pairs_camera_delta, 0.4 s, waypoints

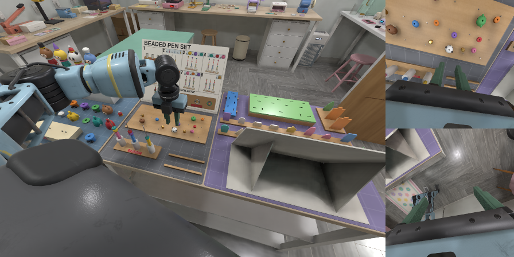R 541 163 72, 0 67 74, 87 37 -33, 110. L -79 -27 596, -1 68 74, 97 19 -16, 27. Base. Head 30 48. Camera 515, 0 -67 -74

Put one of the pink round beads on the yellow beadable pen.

R: position x=+0 y=+0 z=+0 | L: position x=+70 y=+15 z=+42 rotation rx=+0.3 ry=+0.4 rz=+0.0 | base forward=+0 left=+0 turn_left=+0.0 | head pan=-0.1 tilt=+0.0
